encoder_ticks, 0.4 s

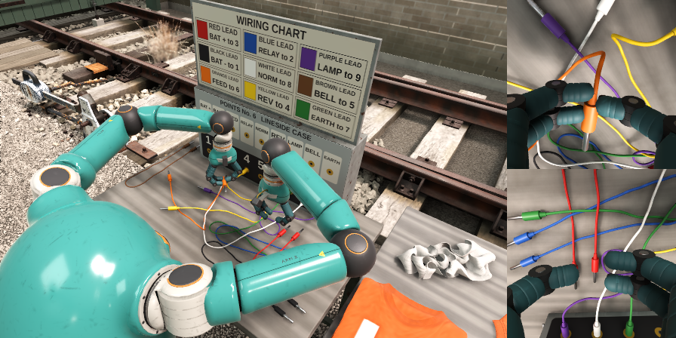R joints 101 64 -56 113 98 -102 -18, 451 -161 973, 0 -1 -100, 0 100 -1, 21, tips 0 -20 129, 12 19 131, -12 19 131. L joints 107 50 -69 92 -86 95 30, 520 92 930, -1 1 -100, 80 -60 -2, 4, tips 0 12 129, 12 -6 130, -12 -12 131. Torso joints 415. Base. Camera -142 -547 1705, 62 48 -62, 62 -79 1
3196,2779,1406,3332,3166,890,1847,21,0,-20,129,12,19,131,-12,19,131,3267,2613,1261,3099,1070,3126,2389,4,0,12,129,12,-6,130,-12,-12,131,415,0,0,2048

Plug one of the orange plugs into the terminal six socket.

3196,2779,1406,3332,3166,890,1847,21,0,-20,129,12,19,131,-12,19,130,3291,2523,1246,3016,1060,3116,2786,0,0,-12,110,12,15,115,-12,10,117,415,0,0,2048
